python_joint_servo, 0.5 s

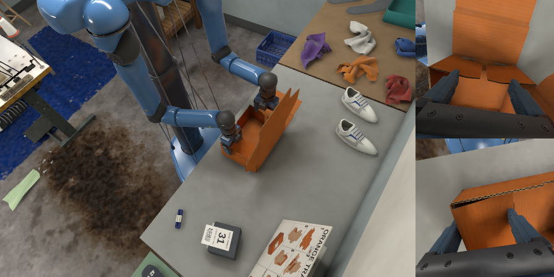R joints -22 -7 108 3 -98 20, 380 -85 907, 4 7 -100, -5 100 7, 84. L joints -14 -1 107 0 -106 -74, 418 132 932, 0 0 -100, 100 4 0, 94. Torso joints 800. Base. Camera 805 -537 2030, -42 31 -85, 77 62 -15
right.servo_j([-0.377, -0.114, 1.892, 0.052, -1.717, 0.342])
right.gripper.move(0.084)
left.servo_j([-0.242, -0.010, 1.866, -0.001, -1.857, -1.286])
left.gripper.move(0.094)
torso.move(0.800)
base.move(0.000, 0.000, 0.000)

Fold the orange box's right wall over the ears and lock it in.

right.servo_j([-0.451, -0.064, 1.764, -0.097, -1.734, 0.391])
left.servo_j([-0.241, -0.011, 1.850, 0.000, -1.842, -1.286])
